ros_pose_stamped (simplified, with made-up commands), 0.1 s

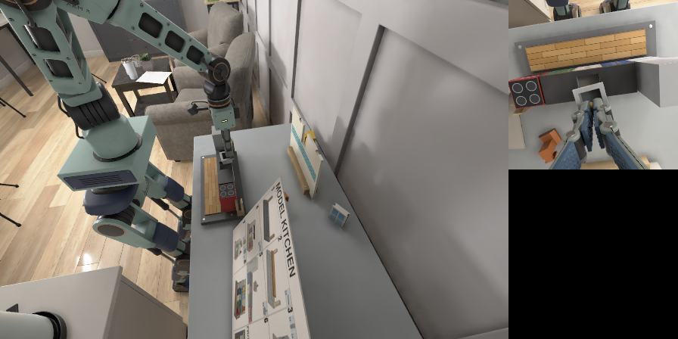R 381 -22 173, 0 0 -100, -16 99 0, 4. Base. Camera 429 -610 698, 4 68 -73, 99 -12 -5
pose: {position: {x: 0.3813, y: -0.0219, z: 0.1734}, orientation: {x: -0.080, y: 0.997, z: 0.000, w: 0.001}}
gripper: {position: 0.0037}
base: {forward: 0.0000, left: 0.0000, turn_left: 0.000}

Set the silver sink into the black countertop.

pose: {position: {x: 0.3716, y: -0.0246, z: 0.1666}, orientation: {x: -0.030, y: 1.000, z: 0.000, w: 0.001}}
gripper: {position: 0.0001}
